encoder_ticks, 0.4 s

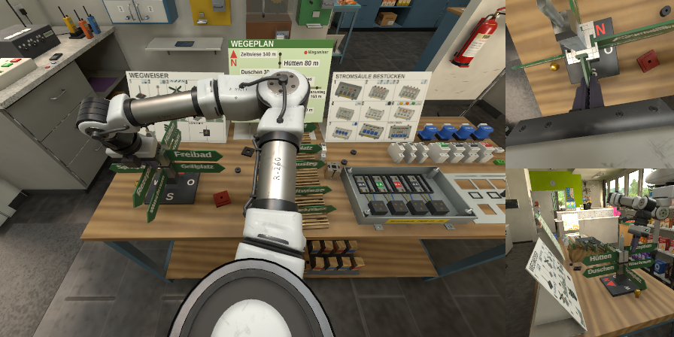R joints 16 107 -91 112 -91 84 97, 652 297 1010, 29 0 -96, -1 -100 0, 3. Torso joints 675. Base. Camera 247 -1 1462, 65 -1 -76, -2 -100 0
2231,3269,1008,3319,1007,3008,3153,3,675,0,0,2048

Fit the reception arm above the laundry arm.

2227,3254,985,3327,984,2993,3166,15,675,0,0,2048
